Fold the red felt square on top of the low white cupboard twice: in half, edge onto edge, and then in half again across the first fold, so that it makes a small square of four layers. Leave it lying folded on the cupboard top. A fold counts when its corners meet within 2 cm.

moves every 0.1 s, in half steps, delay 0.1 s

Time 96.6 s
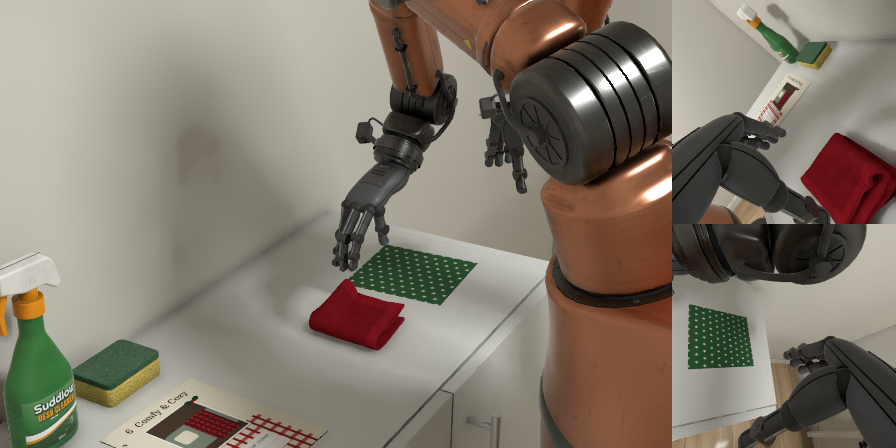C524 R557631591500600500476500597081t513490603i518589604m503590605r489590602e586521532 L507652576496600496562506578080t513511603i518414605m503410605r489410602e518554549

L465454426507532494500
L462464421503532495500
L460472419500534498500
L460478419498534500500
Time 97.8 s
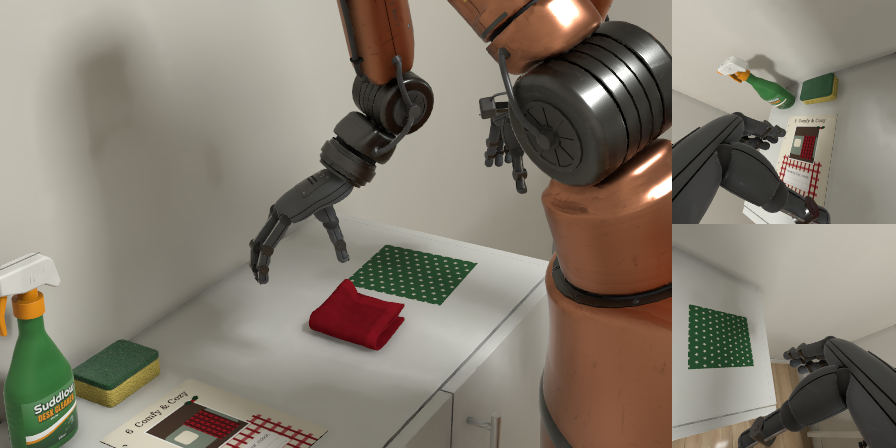C524 R557631591500600500476500597081t513490603i518589604m503590605r489590602e586521532 L490639537501600501595499533080t513511603i518414605m503410605r489410602e506522518

L500500502
hold
hold
hold
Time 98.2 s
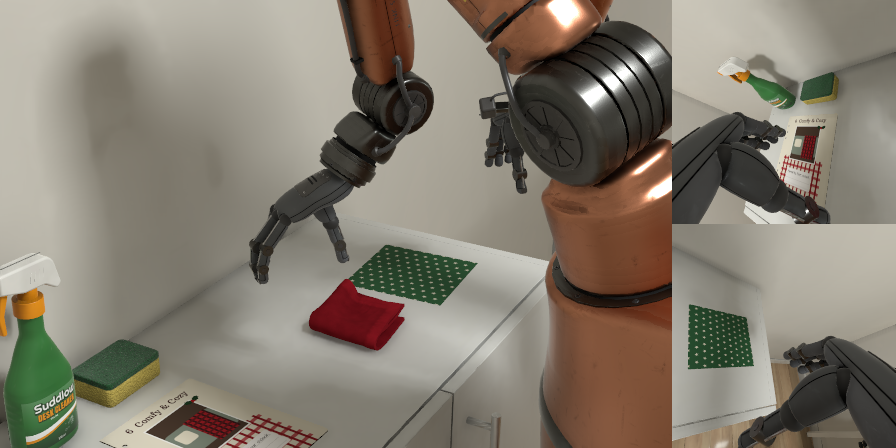C524 R557631591500600500476500597081t513490603i518589604m503590605r489590602e586521532 L490639537501600500595499533080t513511603i518414605m503410605r489410602e506522518

hold
hold
hold
hold
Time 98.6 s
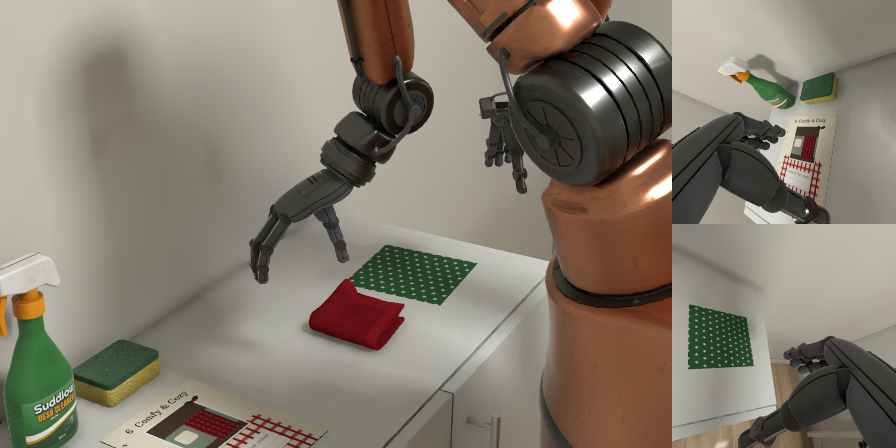C524 R557631591500600500476500597081t513490603i518589604m503590605r489590602e586521532 L490639537501600500595499533080t513511603i518413605m503410605r489410602e506522518

hold
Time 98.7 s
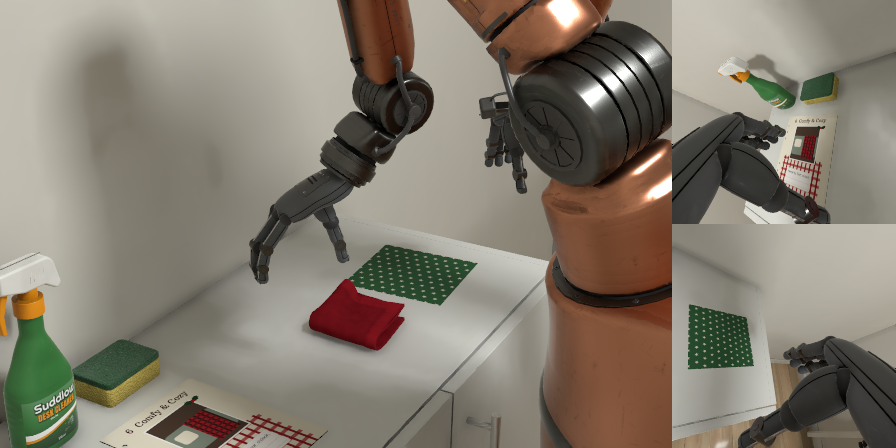C524 R557631591500600500476500597081t513490603i518589604m503590605r489590602e586521532 L490639537501600500595499533080t513511603i518413605m503410605r489410602e506522518

hold
hold
hold
hold
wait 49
done
